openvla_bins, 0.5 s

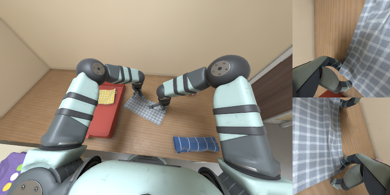R 124 87 681, 24 81 54, 0 -55 83, 35, tips 13 15 105, 20 63 105, 5 62 106, -8 34 55. L -90 -18 753, -52 60 61, -46 41 -79, 35, tips 13 -16 104, 20 -63 105, 5 -63 105, -8 -34 55. Base. Head 5 55. Camera 638, 0 -57 -82

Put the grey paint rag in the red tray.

129 126 130 128 128 128 110 128 128 128 128 128 128 128 128 128 128 128 128 129 126 129 128 128 128 109 128 128 128 128 128 128 128 128 128 128 128 128 128 128 128 128 128
